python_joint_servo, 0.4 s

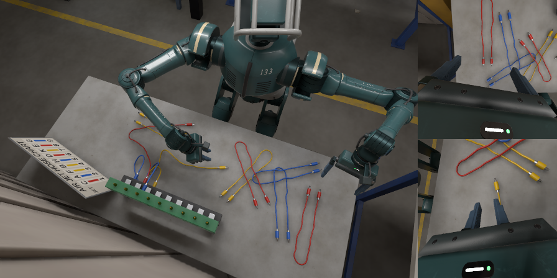R joints 85 42 -93 104 -69 66 -57, 401 -63 895, -22 48 -85, 92 40 -2, 28. L joints 112 95 -89 119 -86 91 13, 376 427 1038, 35 -5 -93, -19 -98 -1, 110. Torso joints 349. Base. Camera 744 116 1935, -36 -18 -91, -37 93 -3
right.servo_j([1.478, 0.728, -1.619, 1.823, -1.198, 1.159, -0.991])
right.gripper.move(0.028)
left.servo_j([1.951, 1.663, -1.548, 2.074, -1.503, 1.587, 0.233])
left.gripper.move(0.110)
torso.move(0.349)
base.move(0.000, 0.000, 0.000)

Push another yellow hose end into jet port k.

right.servo_j([1.367, 0.582, -1.621, 1.668, -1.217, 1.075, -1.053])
left.servo_j([1.951, 1.664, -1.549, 2.074, -1.502, 1.586, 0.232])
